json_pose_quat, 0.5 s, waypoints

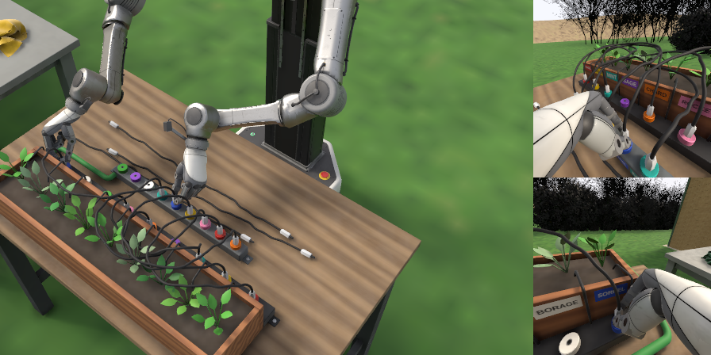R 796 -205 73, 35 38 -86, 77 -64 2, 1, tips 17 39 133, 17 62 135, 7 49 67, -11 47 60. L 693 150 71, 45 -25 -85, -50 -86 -1, 0, tips 17 -41 133, 17 -64 135, 7 -49 67, -12 -47 60. Base. Camera 1334 932 1340, -52 -38 -77, -61 79 2
{"right": {"position": [0.796, -0.205, 0.073], "rotation": [0.103, -0.871, -0.411, -0.247], "gripper": 0.001, "thumb": [0.017, 0.039, 0.133], "index": [0.017, 0.062, 0.135], "middle": [0.007, 0.049, 0.067], "ring": [-0.011, 0.047, 0.060]}, "left": {"position": [0.693, 0.150, 0.071], "rotation": [0.066, 0.929, -0.253, 0.262], "gripper": 0.000, "thumb": [0.017, -0.041, 0.133], "index": [0.017, -0.064, 0.135], "middle": [0.007, -0.049, 0.067], "ring": [-0.012, -0.047, 0.060]}, "base": [0.000, 0.000, 0.000]}

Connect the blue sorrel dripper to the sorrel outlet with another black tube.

{"right": {"position": [0.794, -0.207, 0.061], "rotation": [0.089, -0.869, -0.415, -0.253], "gripper": 0.000, "thumb": [0.024, 0.071, 0.118], "index": [0.023, 0.031, 0.119], "middle": [0.007, 0.049, 0.068], "ring": [-0.011, 0.046, 0.060]}, "left": {"position": [0.694, 0.151, 0.068], "rotation": [0.065, 0.930, -0.253, 0.260], "thumb": [0.023, -0.077, 0.114], "index": [0.025, -0.025, 0.113]}}
